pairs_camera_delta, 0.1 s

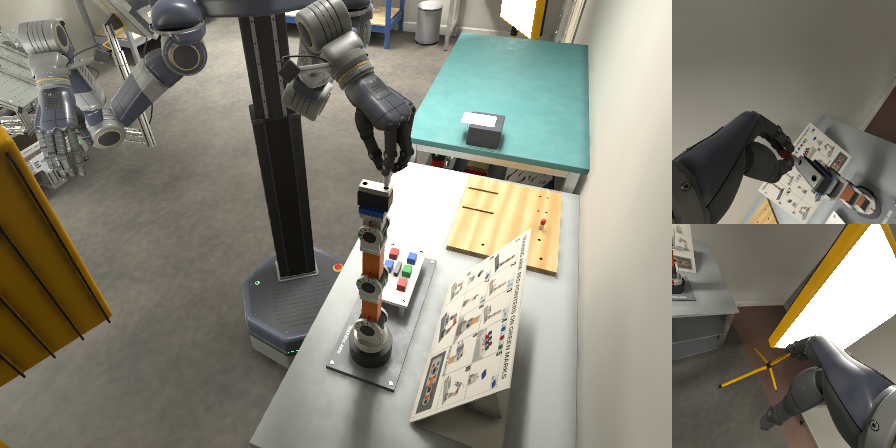R -538 -148 940, 4 74 67, 22 65 -73, 96, tips 15 -12 123, 21 106 124, 4 106 125, -13 107 122, -28 104 102. L 80 -95 710, 16 80 57, -67 -33 66, 5, tips 15 -36 124, 24 -54 125, 6 -58 125, -10 -42 56, -22 -42 51. Base. Camera 972, -3 -74 -67

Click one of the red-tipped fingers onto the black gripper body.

R: position x=+0 y=+0 z=+0 rotation rx=+0.1 ry=-0.1 rz=+0.1 | L: position x=+1 y=+5 z=+4 rotation rx=+0.3 ry=-0.1 rz=+0.1 grip=-5 thumb thumb_x=-1 thumb_y=-10 thumb_z=-3 index index_x=-1 index_y=+2 index_z=-1 middle middle_x=+0 middle_y=+6 middle_z=-3 ring ring_x=+0 ring_y=+0 ring_z=+0 little little_x=+1 little_y=+1 little_z=+1 | base forward=+0 left=+0 turn_left=+0.0
